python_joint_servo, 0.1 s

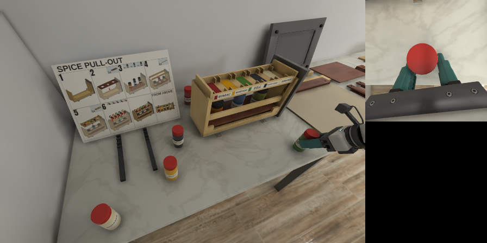R joints 114 69 -94 97 -95 59 -29, 668 -380 55, 54 8 -84, 14 -99 -1, 42. Torso joints 379. Base. Head -20 46. Camera 518 167 501, 65 -24 -72, -34 -94 0
arm.servo_j([1.988, 1.210, -1.639, 1.686, -1.666, 1.031, -0.502])
arm.gripper.move(0.042)
torso.move(0.379)
base.move(0.000, 0.000, 0.000)
head.move(-0.349, 0.803)

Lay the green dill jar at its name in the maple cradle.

arm.servo_j([1.989, 1.250, -1.609, 1.726, -1.648, 1.044, -0.548])
arm.gripper.move(0.031)
head.move(-0.350, 0.804)
